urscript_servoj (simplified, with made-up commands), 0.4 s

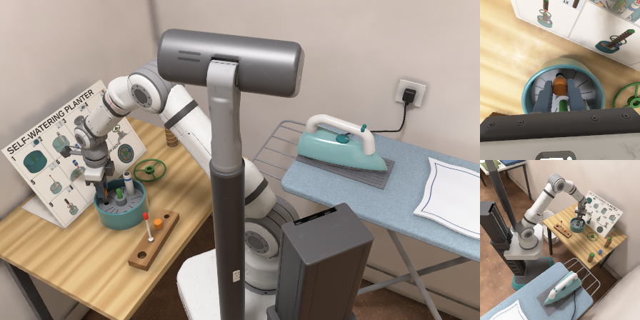R joints -34 40 98 3 39 -34, 535 327 98, 3 6 -100, 91 -42 0, 22. Torso joints 481. Base. Camera -537 329 1107, 68 -29 -67, -40 -91 -1
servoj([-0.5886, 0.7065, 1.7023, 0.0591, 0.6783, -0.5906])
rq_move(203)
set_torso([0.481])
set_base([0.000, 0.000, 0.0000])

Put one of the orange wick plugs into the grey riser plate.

servoj([-0.5884, 0.7552, 1.7075, 0.0637, 0.6236, -0.5966])
rq_move(255)
